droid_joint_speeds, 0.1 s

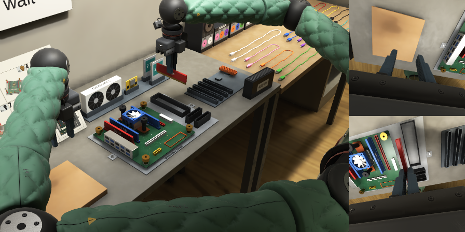R joints 93 41 -83 105 -85 98 68, 759 -140 182, 0 0 -100, -6 -100 0, 5. L joints 106 57 -99 105 -81 91 -136, 758 336 175, 0 0 -100, -6 -100 0, 42. Torso joints 621. Camera 50 830 823, 48 -67 -57, -80 -60 3

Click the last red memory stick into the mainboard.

[-0.05, -0.39, -0.03, -0.23, -0.07, -0.05, 0.15, 1.00, 0.00, 0.00, 0.00, 0.00, 0.00, 0.00, 0.01, 0.61, 0.000]
